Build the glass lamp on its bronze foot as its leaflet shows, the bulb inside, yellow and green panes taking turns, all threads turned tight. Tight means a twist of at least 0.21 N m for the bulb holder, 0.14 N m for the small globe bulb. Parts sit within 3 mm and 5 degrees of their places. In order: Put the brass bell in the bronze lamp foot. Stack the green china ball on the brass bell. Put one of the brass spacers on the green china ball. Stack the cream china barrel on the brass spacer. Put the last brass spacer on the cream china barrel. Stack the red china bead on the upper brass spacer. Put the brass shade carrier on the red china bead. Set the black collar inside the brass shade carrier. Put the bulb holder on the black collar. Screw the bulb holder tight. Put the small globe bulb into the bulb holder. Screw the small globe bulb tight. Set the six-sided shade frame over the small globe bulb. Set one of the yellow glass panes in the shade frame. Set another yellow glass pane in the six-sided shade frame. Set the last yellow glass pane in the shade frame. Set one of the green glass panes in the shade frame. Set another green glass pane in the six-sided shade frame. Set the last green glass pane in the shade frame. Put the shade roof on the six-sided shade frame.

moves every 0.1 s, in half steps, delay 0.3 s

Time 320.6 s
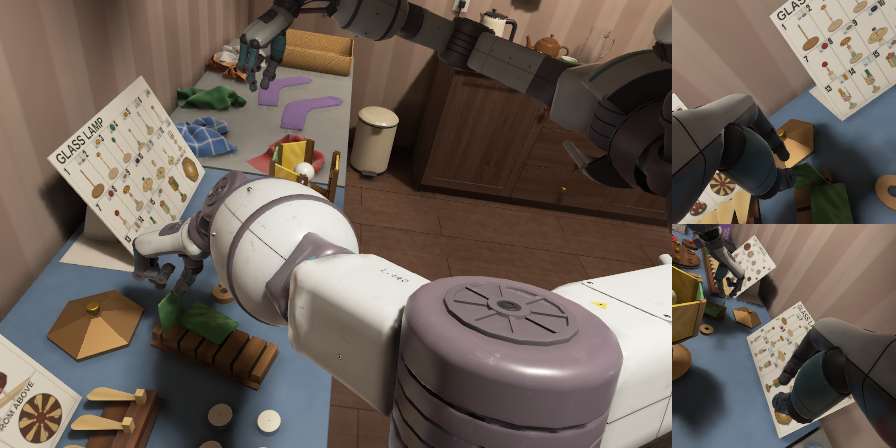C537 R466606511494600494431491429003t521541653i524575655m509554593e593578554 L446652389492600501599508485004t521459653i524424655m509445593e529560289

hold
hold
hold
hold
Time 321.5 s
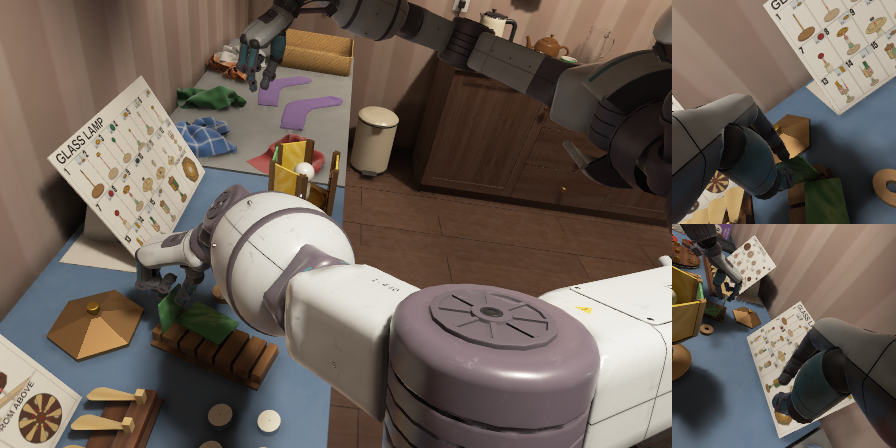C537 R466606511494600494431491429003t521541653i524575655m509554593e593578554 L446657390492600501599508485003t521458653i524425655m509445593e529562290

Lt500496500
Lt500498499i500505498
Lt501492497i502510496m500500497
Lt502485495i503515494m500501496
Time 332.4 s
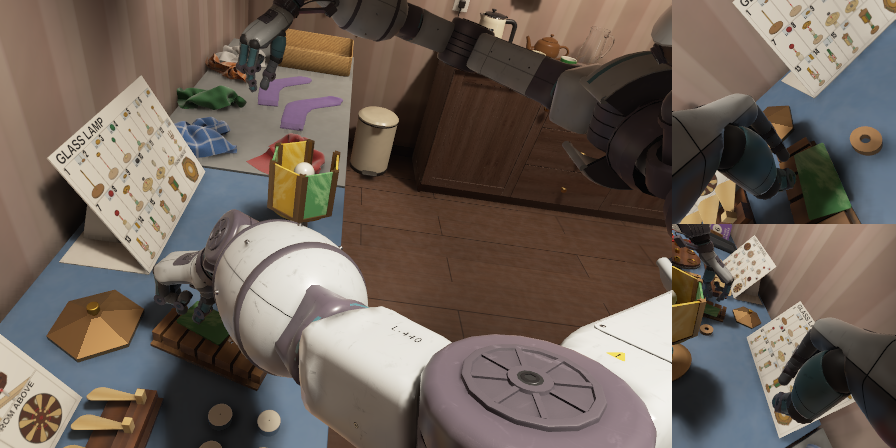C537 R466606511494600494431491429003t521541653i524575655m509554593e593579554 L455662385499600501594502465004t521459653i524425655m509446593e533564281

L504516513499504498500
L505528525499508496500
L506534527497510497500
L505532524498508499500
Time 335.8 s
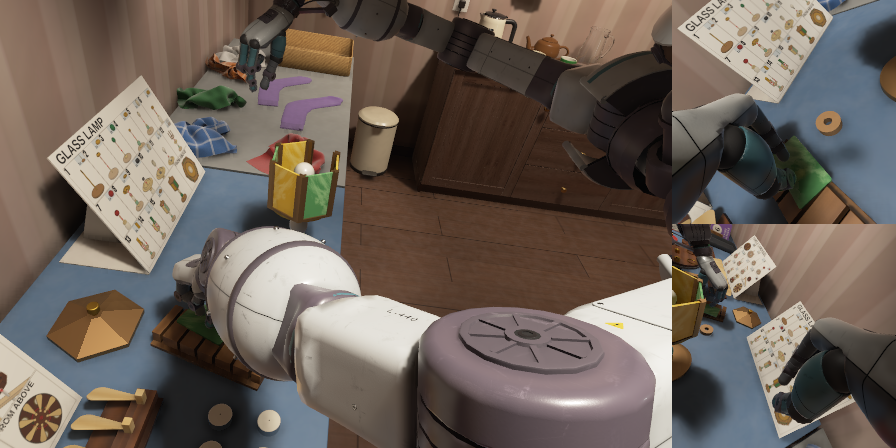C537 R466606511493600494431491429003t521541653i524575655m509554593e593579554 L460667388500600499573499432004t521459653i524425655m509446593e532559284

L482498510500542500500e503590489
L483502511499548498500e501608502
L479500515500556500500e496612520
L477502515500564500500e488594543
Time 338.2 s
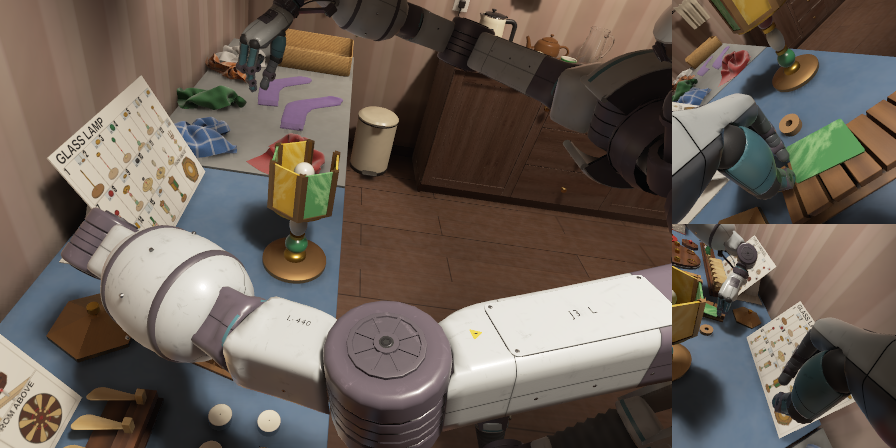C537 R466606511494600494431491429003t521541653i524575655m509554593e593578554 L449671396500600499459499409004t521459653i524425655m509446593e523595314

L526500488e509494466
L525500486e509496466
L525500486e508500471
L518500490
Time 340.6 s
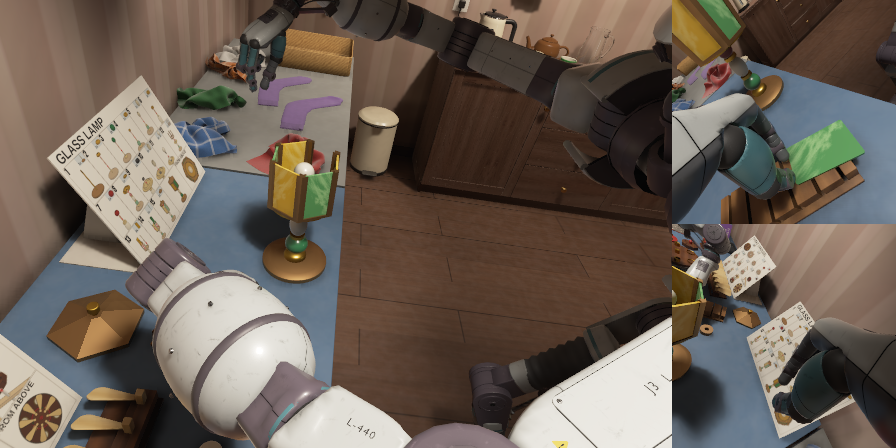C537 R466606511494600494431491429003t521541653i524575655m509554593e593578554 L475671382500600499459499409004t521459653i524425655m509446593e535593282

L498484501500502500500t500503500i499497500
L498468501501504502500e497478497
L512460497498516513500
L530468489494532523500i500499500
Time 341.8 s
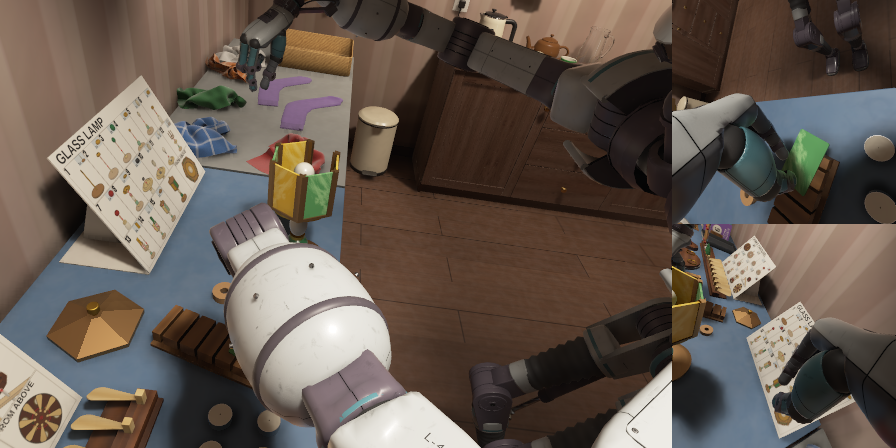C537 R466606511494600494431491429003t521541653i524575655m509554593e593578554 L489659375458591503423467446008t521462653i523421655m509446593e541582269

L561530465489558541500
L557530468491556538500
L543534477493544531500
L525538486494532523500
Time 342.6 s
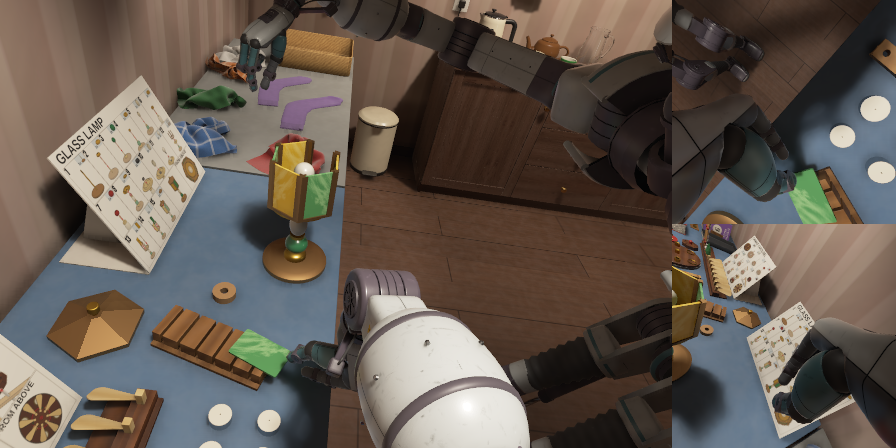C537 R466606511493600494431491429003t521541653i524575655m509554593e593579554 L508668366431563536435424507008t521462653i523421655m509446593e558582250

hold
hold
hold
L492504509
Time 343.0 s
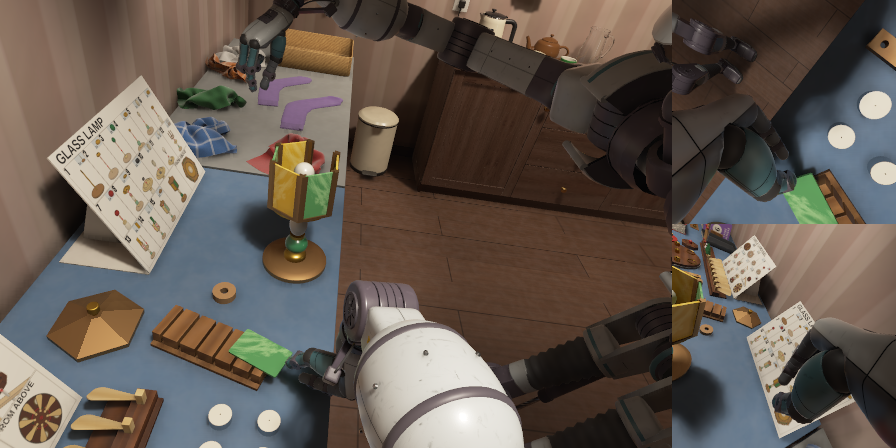C537 R466606511494600494431491429003t521541653i524575655m509554593e593579554 L507672366431561538437423509008t521462653i523421655m509446593e559585250

L486508515500498500500
L480508516
L481504512
L480500510
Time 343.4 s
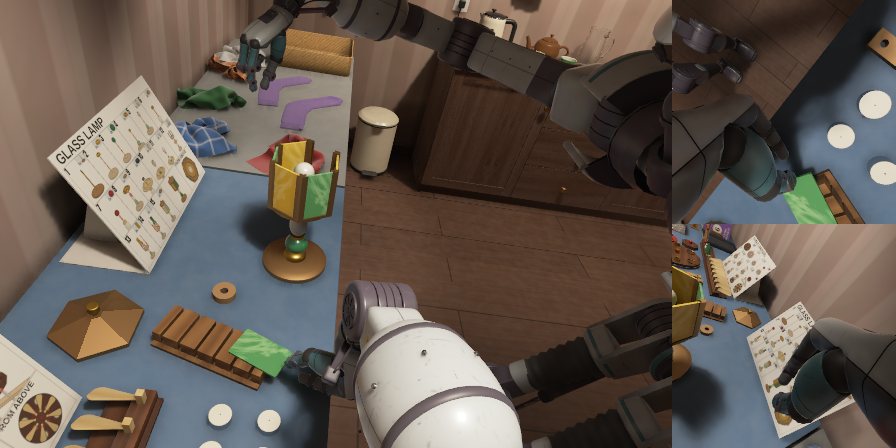C537 R466606511493600494431491429003t521541653i524575655m509554593e593579554 L506672367431561538437423509008t521462653i523421655m509446593e558585251

L482500510
L482500510e486494515
L480500510
L480500510
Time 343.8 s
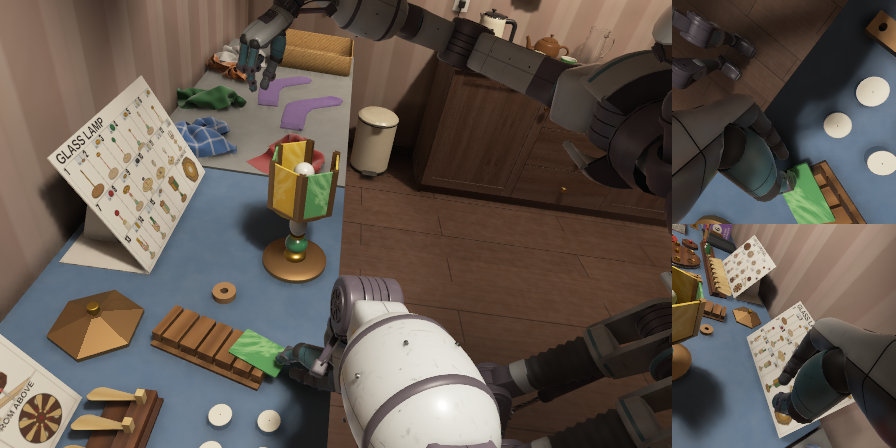C537 R466606511494600494431491429003t521541653i524575655m509554593e593579554 L502673369431562537437423509008t521462653i523421655m509446593e555586254

L482500510
hold
hold
L500500500
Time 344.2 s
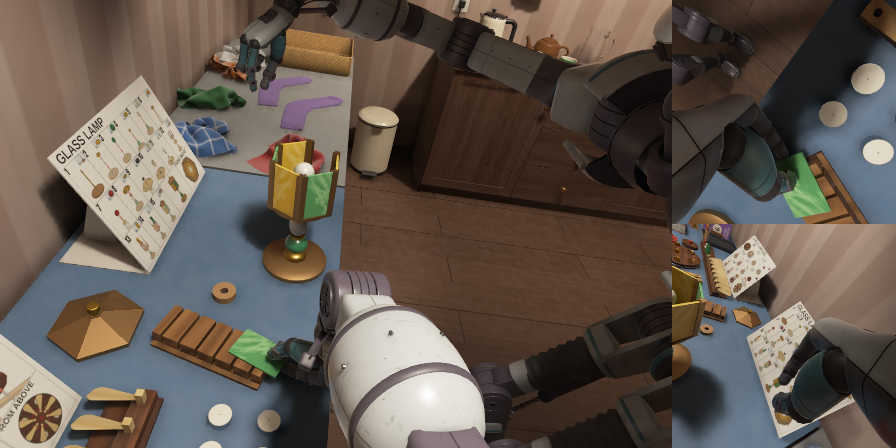C537 R466606511494600494431491429003t521541653i524575655m509554593e593578554 L498673372431562537436423509008t521462653i523421655m509446593e552585257

hold
L500500500
Lt500496500i500504500
Lt500495500i500506500
Lt501495500i501506500
Lt500495500i501506500
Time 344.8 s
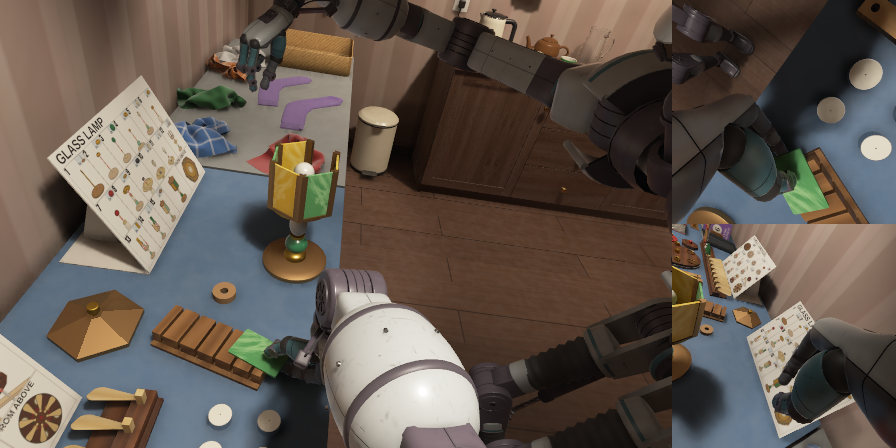C537 R466606511494600494431491429003t521541653i524575655m509554593e593578554 L497673372431562537437423509008t521462653i523421655m509446593e552585257

Lt500496500i501506500
Lt500496500i501506500
Lt500498499i500504499
Lt501491497i501509496m500500498
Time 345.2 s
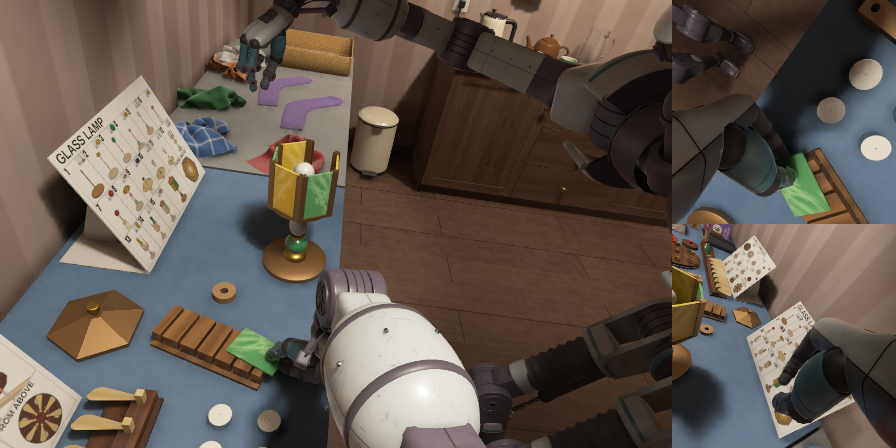C537 R466606511494600494431491429003t521541653i524575655m509554593e593578554 L497673372431562537437423509000t521456653i524428656m509446593e552585257

Lt501485495i502514494m500501496
Lt502483494i503515494
Lm500500496
Lm500500496
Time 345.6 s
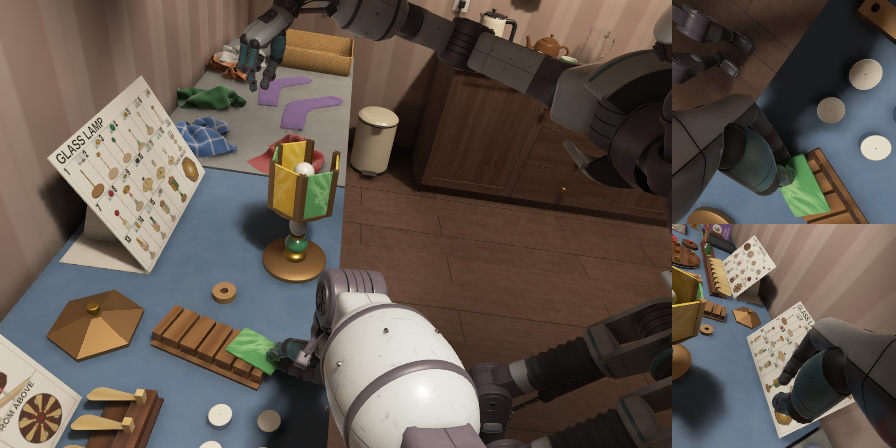C537 R466606511494600494431491429003t521541653i524575655m509554593e593578554 L497673372430561537437423509000t521455653i525432655m509446592e552585257

Lm500500496
Lm500500496
hold
L500500500m500500496
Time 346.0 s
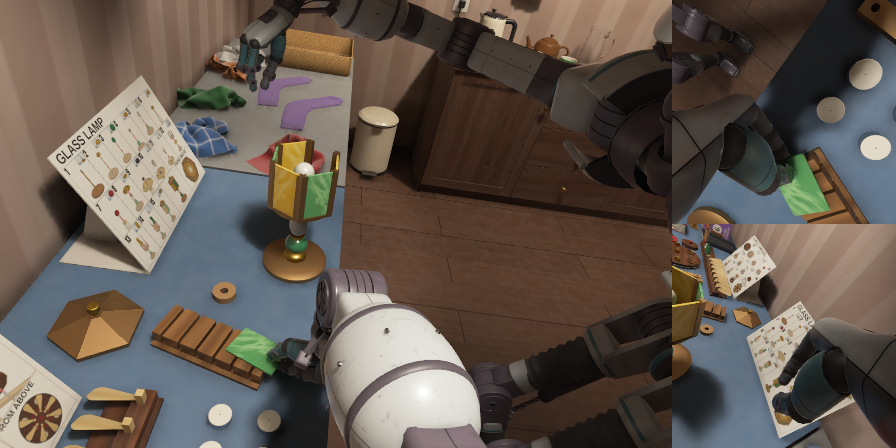C537 R466606511494600494431491429003t521541653i524575655m509554593e593578554 L497673372430561537437423508000t522453653i525432654m509446586e552585257

L498490501
L496480501
L495472504m500499498
L495472504
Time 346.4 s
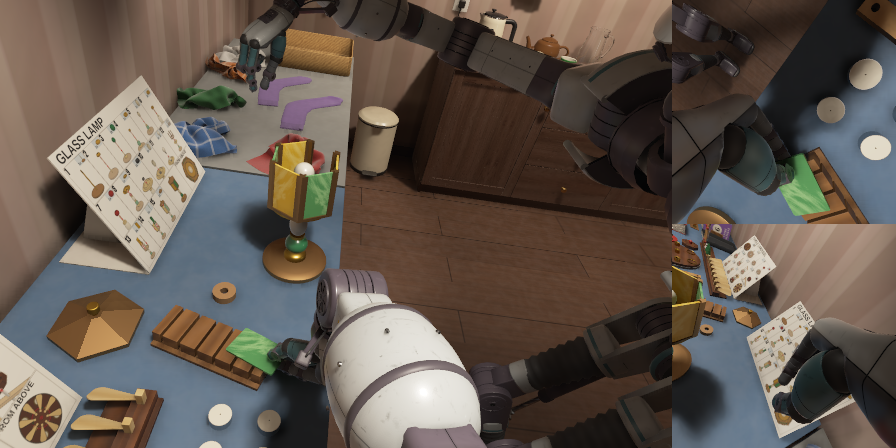C537 R466606511494600494431491429003t521541653i524575655m509554593e593578554 L497673372430561537437423508000t522453653i525432654m509446581e552585257

L492470507
L489468505
L488466508
L489466505
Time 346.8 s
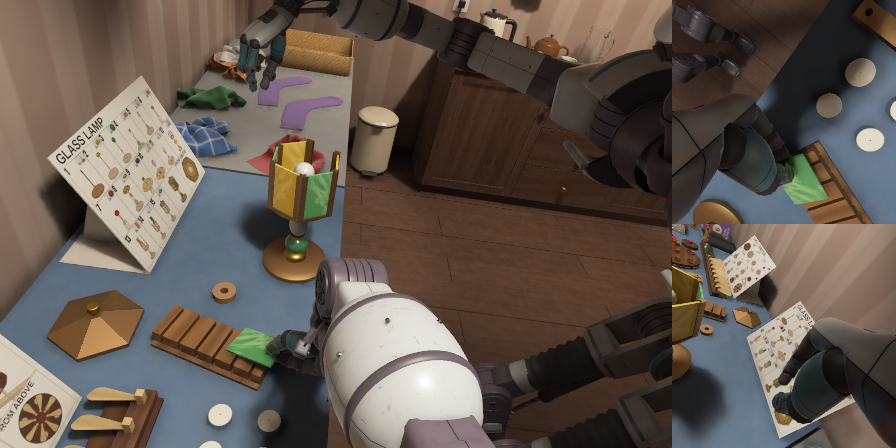C537 R466606511494600494431491429003t521541653i524575655m509554593e593578554 L496668372430561537437423509000t522453652i526433654m509445579e551583257

L493466504
L496466501e498478501
L498478501t503485495i501511496m500499499
hold
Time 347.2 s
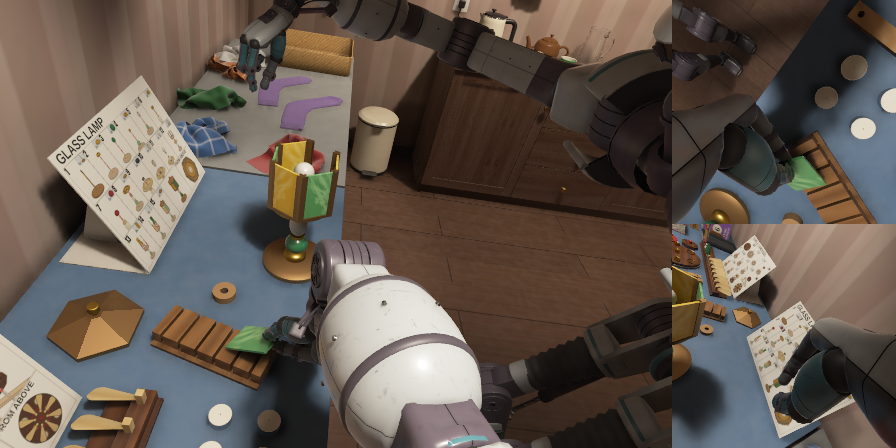C537 R466606511494600494431491429003t521541653i524575655m509554593e593578554 L494661374431562537437423509000t522453652i526434654m509445579e550580258

hold
hold
hold
L500498500
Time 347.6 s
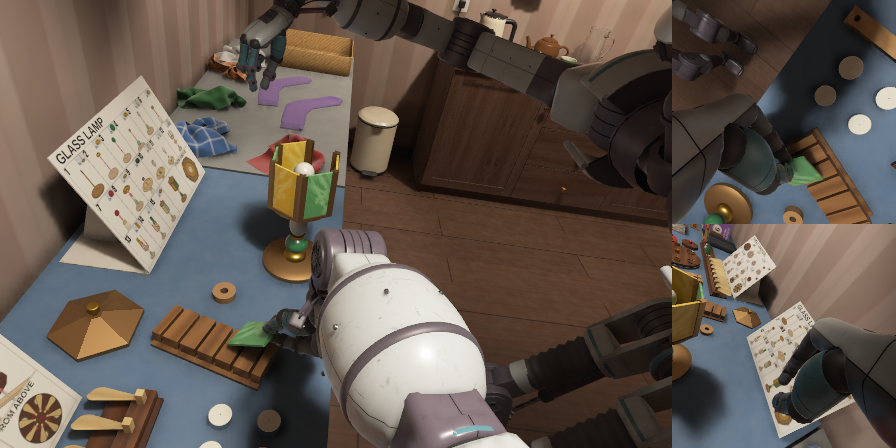C537 R466606511494600494431491429003t521541653i524575655m509554593e593578554 L494657374431562537437423509000t521452652i525433654m509444578e550578258

L501492502500498500500
L501472510499492496500
L502448520499484490500
L503420530500476485500
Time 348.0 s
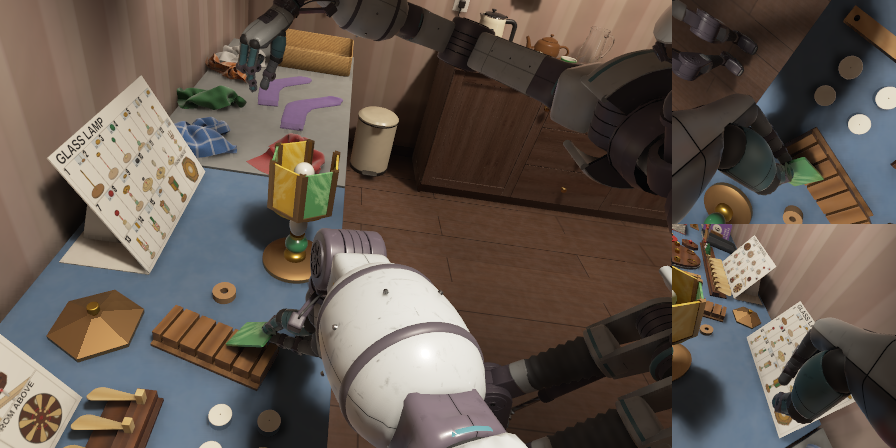C537 R466606511494600494431491429003t521541653i524575655m509554593e593578554 L494657374431562537437423509000t521452652i525433654m509444578e550578258

L503402539499470482500e463448542
L504392543498468480500e459440552
L504390543498468478500e460440556
L502390541498468478500e463442559
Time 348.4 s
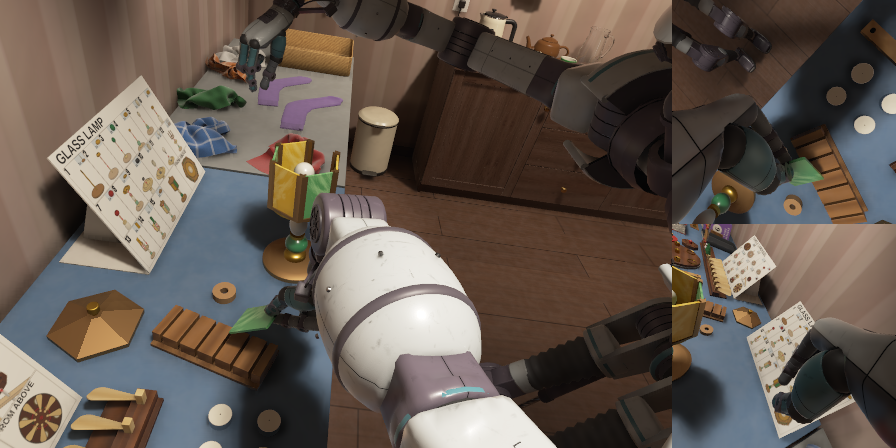C537 R466606511494600494431491429003t521541653i524575655m509554593e593578554 L495646378431567528431428501000t521452652i525433654m509444578e547574261

L502390541498468478500e467440558
L502388541498466478500e470440559
Re500502500 L502392541498466478500e473442558
L500392544498468480500e476446559
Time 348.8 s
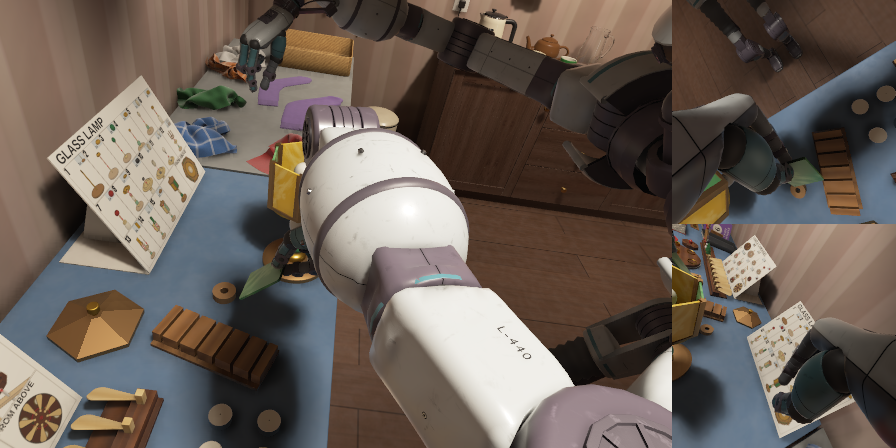C537 R466606511494600494431491429003t521541653i524575655m509554593e593579554 L496624385437577512422439485000t521451652i525433654m509444578e539562271

L501396546498468480500e478446561
L504404549498468480500e480452560
L504416555500466479500e481454564
L504424563503466480500e483464561
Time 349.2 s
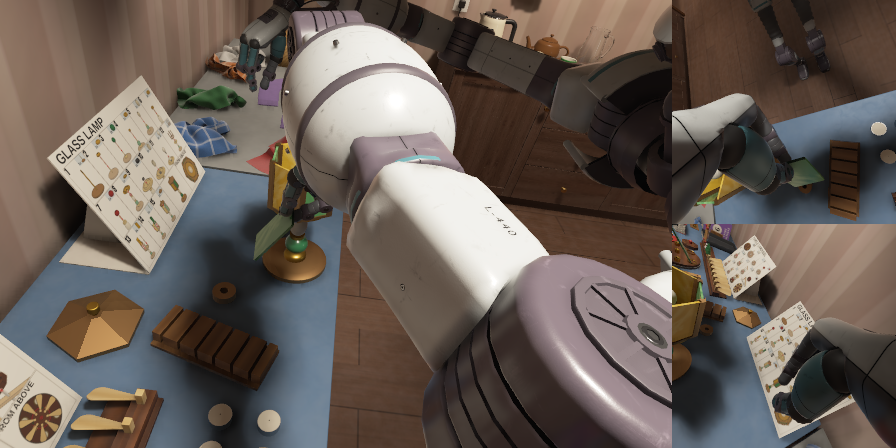C537 R466606511494600494431491429003t521541653i524575655m509554593e593578554 L497603393448585498419450468000t521451652i525433654m509444578e534550283

L506438569504468480500e483468563
L506450577504468480500e483478563
L509460585507468481500e483484563
L511474593509468483500t505487495e482492566
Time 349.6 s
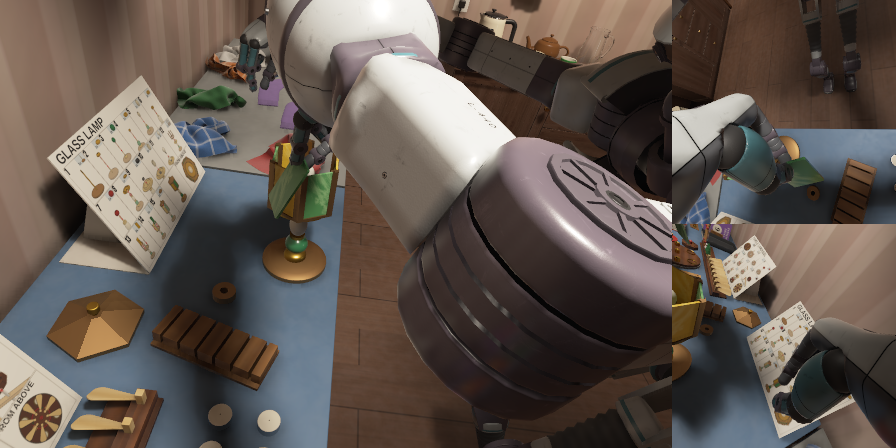C537 R466606511494600494431491429003t521541653i524575655m509554593e593578554 L498586404463592487423462449000t521451652i525433654m509444578e530541295

L511482599510468485500e485498561
L510492603512466484500e483504563
L513502607514466483500e485510556
L513506607514468485500e487508556
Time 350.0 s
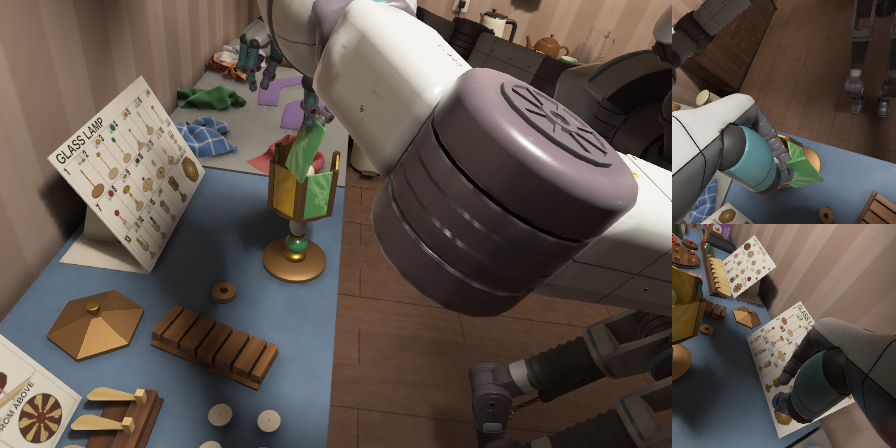C537 R466606511494600494431491429003t521541653i524575655m509554593e593578554 L501579421479597485432475431000t522451652i525433654m509444578e527537309

L514514602514468485500e488514551
L513518598514468485500e490514545
L512526588515470487500
L508526569512476492500
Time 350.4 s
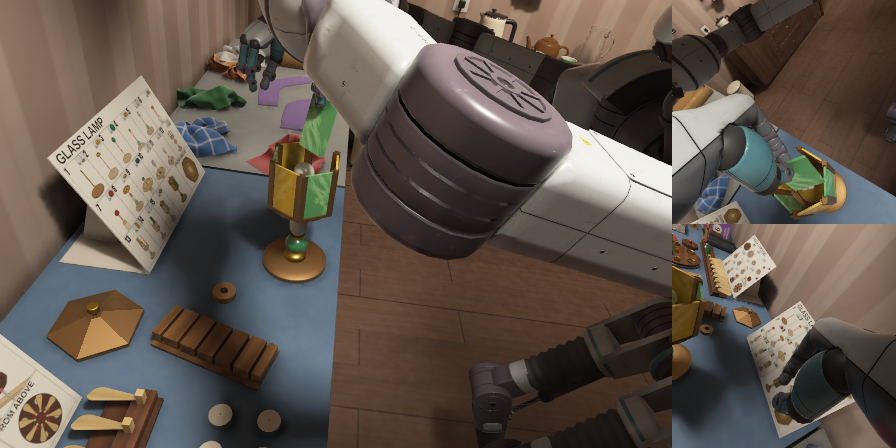C537 R466606511494600494431491429003t521541653i524575655m509554593e593579554 L504579443494599489448487416000t522451652i525433654m509444578e524538322

L504524543509484495500
L502514520
L501506504504498501500
hold
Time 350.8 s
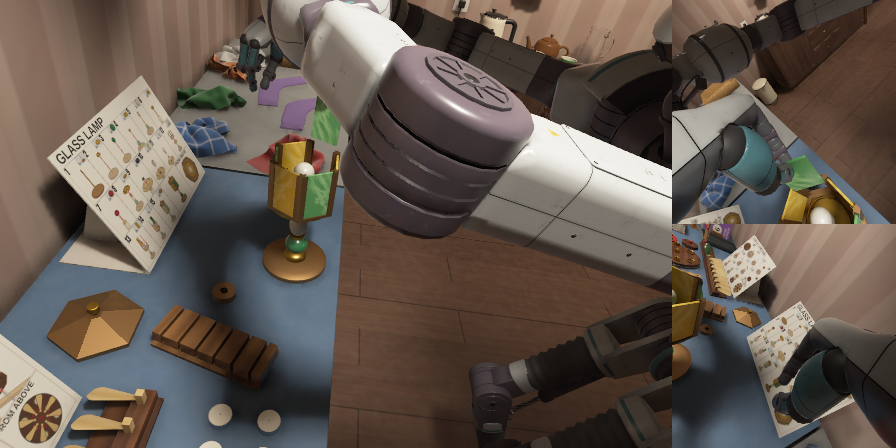C537 R466606512494600494431491429003t521541653i524575655m509554593e593578554 L507584459504600496464497407000t522451652i525433654m509444578e522541331

L499500498
hold
L498502501502502499500
L498504499505506496500
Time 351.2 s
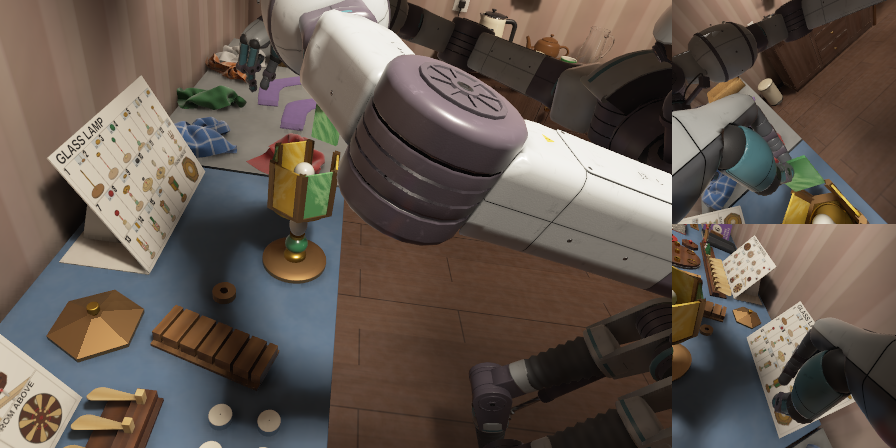C537 R466606511494600494431491429003t521541653i524575655m509554593e593579554 L507585461504600498466500406000t522451652i525433654m509444578e522543331

L495506497507508494500
L495506497508508493500
L496508499507506496500
L498512499505504496500e498514494
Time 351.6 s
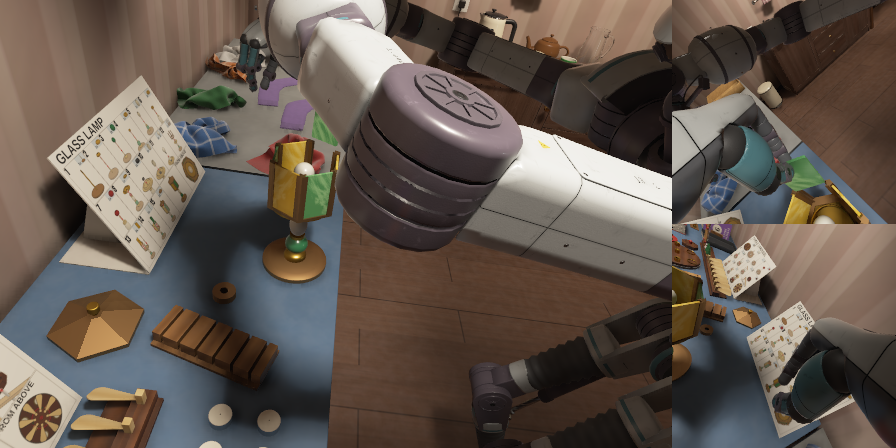C537 R466606512493600494431491429003t521541653i524575655m509554593e593578554 L507585461505600500464502407000t522451652i525433654m509444578e521544331

L500516500
L500520500502502499500
L500522500
L499520498
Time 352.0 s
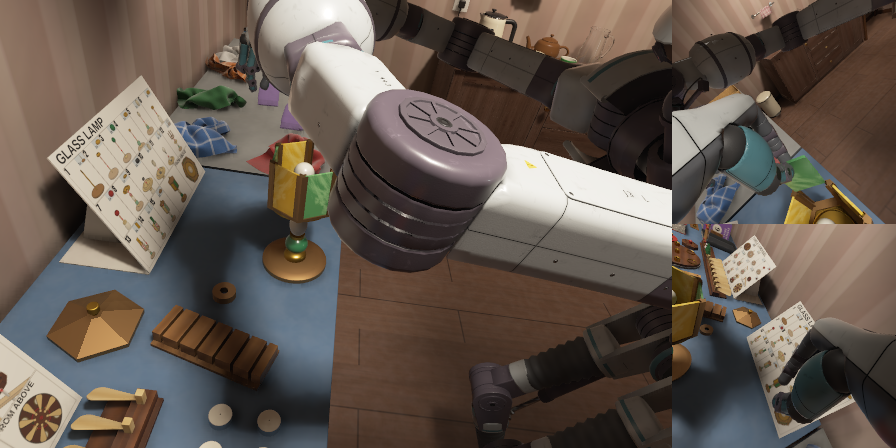C537 R466606511494600494431491429003t521541653i524575655m509554593e593578554 L506587461509600504460508409000t522451652i525433654m509444578e520549330

L499514498
L500506500
hold
hold
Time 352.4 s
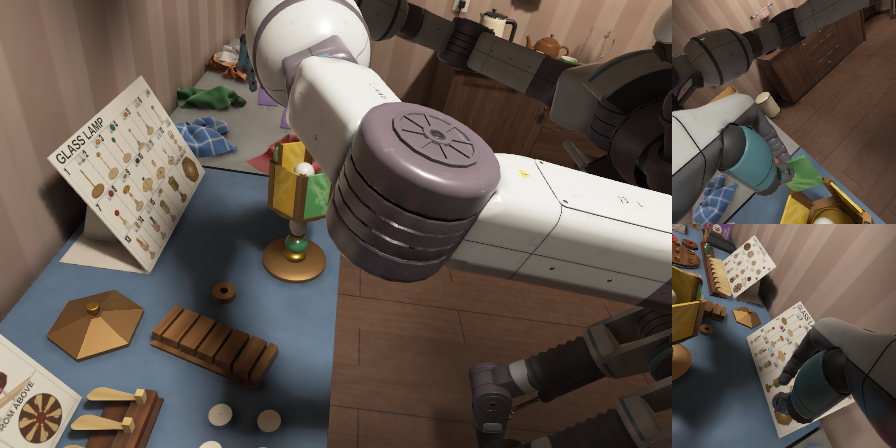C537 R466606511494600494431491429003t521541653i524575655m509554593e593578554 L506591461509599505460508409000t522451652i525433654m509444578e520552330

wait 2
L499518498
L499536498
L499554498502500499500e497528490
L499556498e496528495
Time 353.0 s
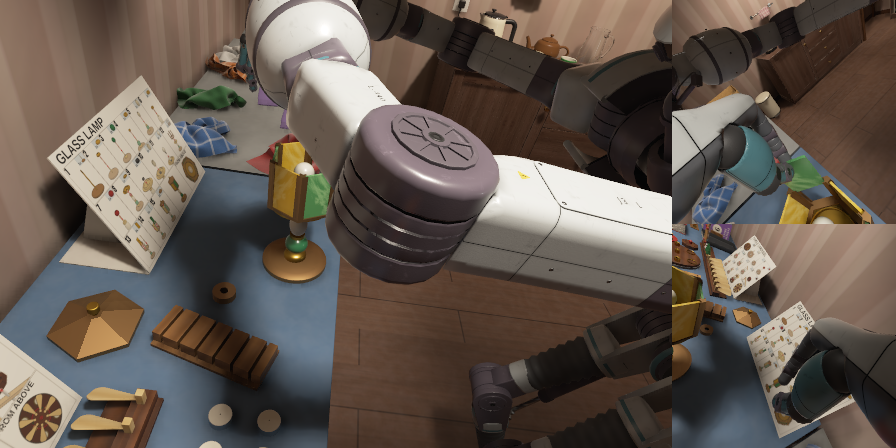C537 R466606511494600494431491429003t521541653i524575655m509554593e593578554 L506592461509599505460508409000t522451652i525433654m509444578e520553330

L499560498e496534495
L500558500e496532501
L500554500e498528499
L502542499e499522496
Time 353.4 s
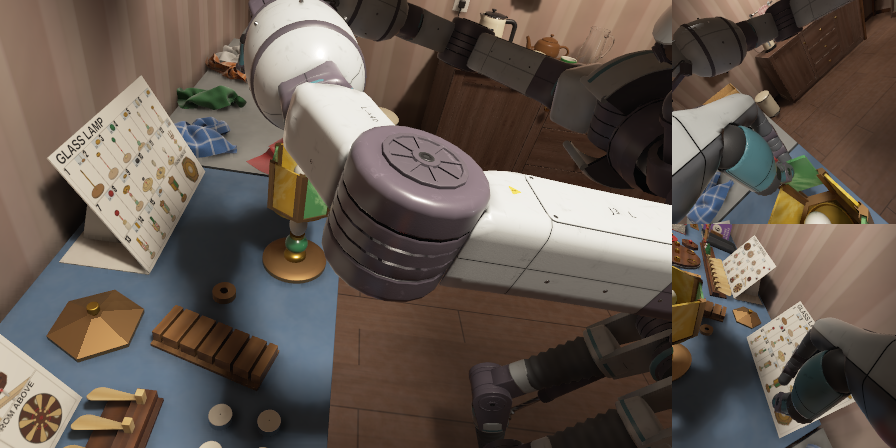C537 R466606511494600494431491429003t521541653i524575655m509554593e593579554 L506601460509599506460509409000t522451652i525433654m509444578e519558328

L502532499e498518501
L500522500e499510502
Le500502500
hold
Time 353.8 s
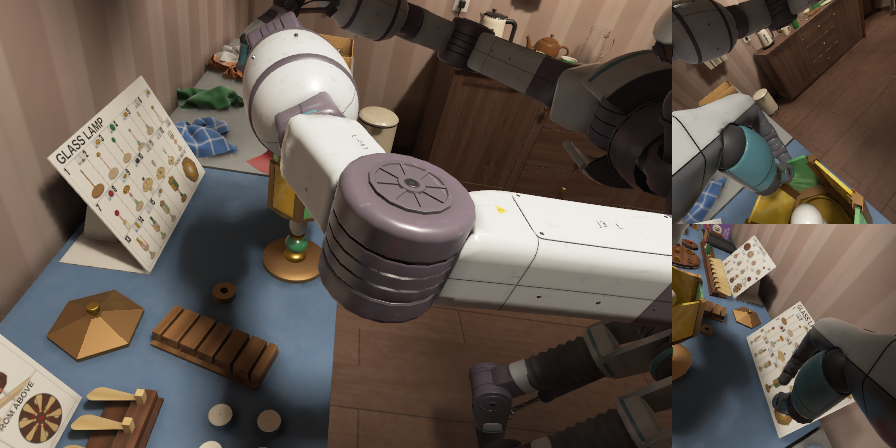C537 R466606512494600494431491429003t521541653i524575655m509554593e593579554 L506612461509599506460509409000t522451652i525433654m509444578e519563328

L500506500
hold
hold
L500506500499502498500t502494498i501507498
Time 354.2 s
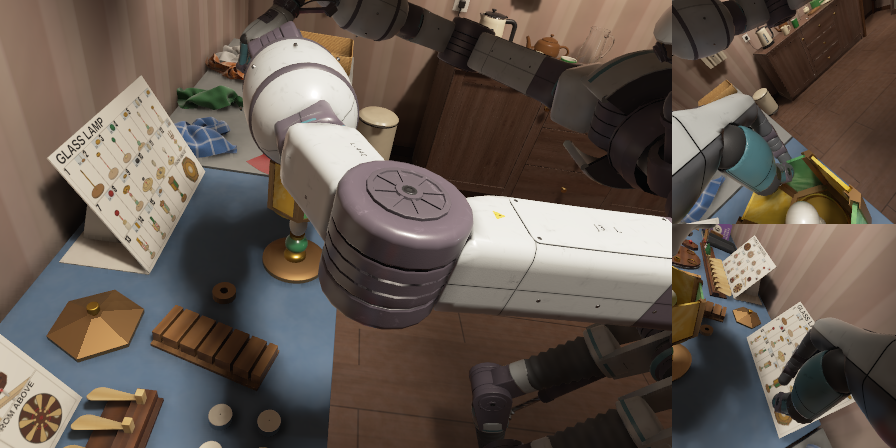C537 R466606511493600494431491429003t521541653i524575655m509554593e593579554 L506614461509599506460509409000t522451652i525433654m509444578e519564328

Lt500500501i500501500
Lt500501500i500499500
hold
L500502500t500500499i500499499
Lt501501500
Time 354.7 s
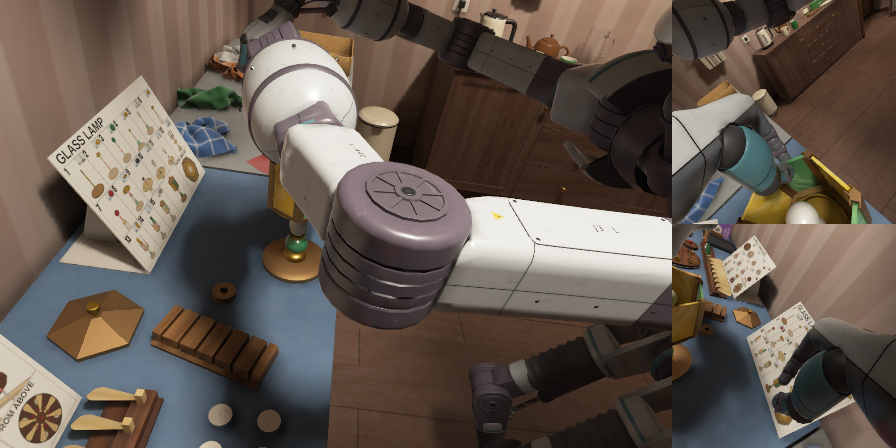C537 R466606511493600494431491429003t521541653i524575655m509554593e593579554 L506614461510599506459509409000t522452652i525432655m509444578e519565328

Lt500503500i499497500
hold
Li499497500m500500502
Lt500502500i500497500m500501506
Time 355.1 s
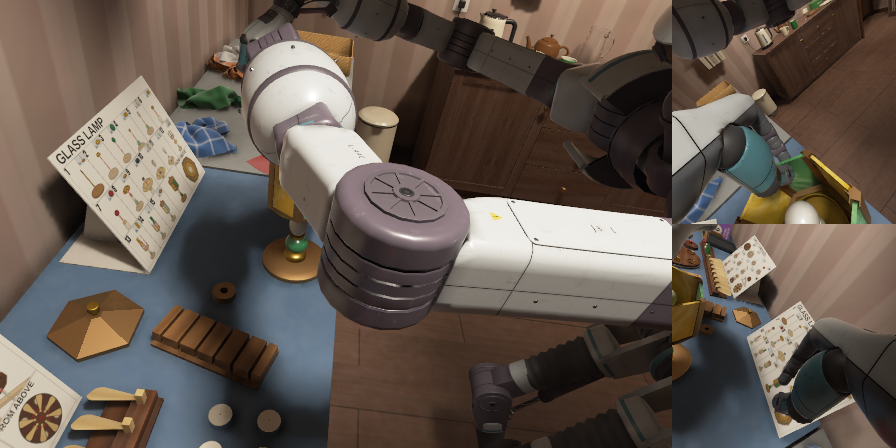C537 R466606511494600494431491429003t521541653i524575655m509554593e593579554 L506614461510599506459509409000t522454652i525431654m509444578e519565328

Lt500502501m500501505
Lt500502501i500498501m500501508
Lt500502501m500500506
Lm500499505
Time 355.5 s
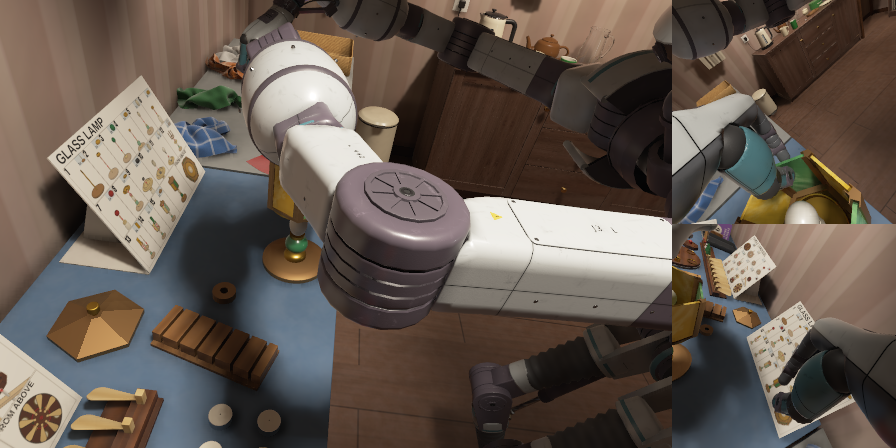C537 R466606511494600494431491429003t521541653i524575655m509554593e593579554 L506614461510599506459509409000t522456652i524427654m509445581e519565328

Lm500500503
Lm500500504
L500488500
L500468500
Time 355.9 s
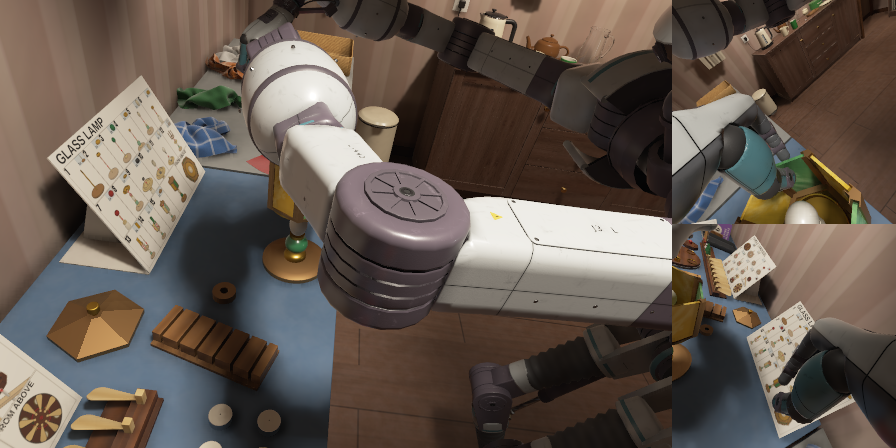C537 R466606511494600494431491429003t521541653i524575655m509554593e593579554 L506614461510599506459509409003t521459653i524425655m509445589e519565328

L494450495i500499500e502470499
L484442488
L475446480
L470458476
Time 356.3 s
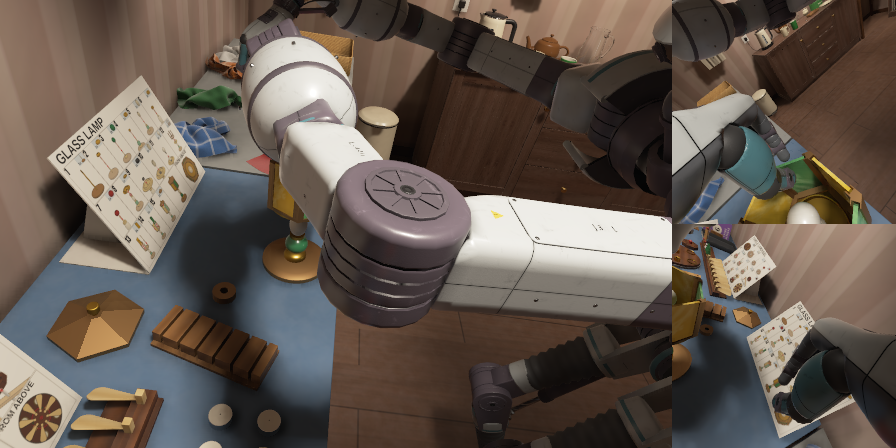C537 R466606511494600494431491429003t521541653i524575655m509554593e593579554 L506612461510599506459509409004t521459653i524425655m509445593e519564328

L475476478
hold
hold
L500500500
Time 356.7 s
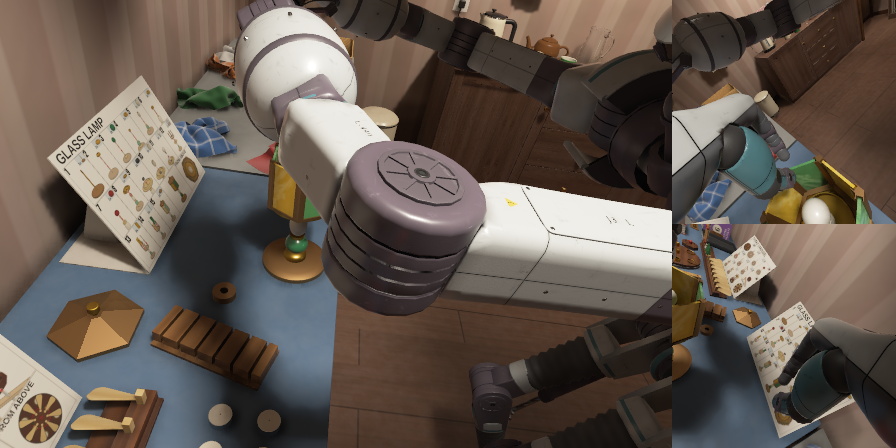C537 R466606511493600494431491429003t521541653i524575655m509554593e593578554 L502601457510599506459509409004t521459653i524424655m509445593e519559327

hold
hold
hold
hold
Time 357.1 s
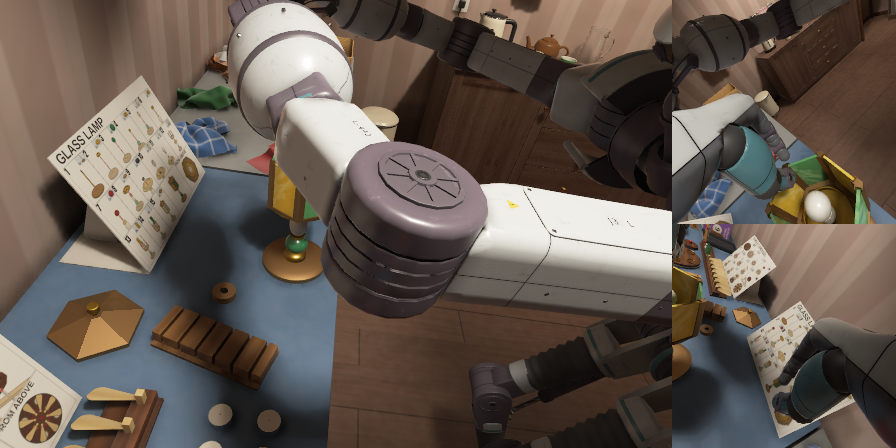C537 R466606511494600494431491429003t521541653i524575655m509554593e593578554 L500600456510599506459509409004t521459653i524424655m509445593e519559326

L498500501
hold
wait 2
Lt500502500i500497500m500500501
Lt499513503i500484503m499499514
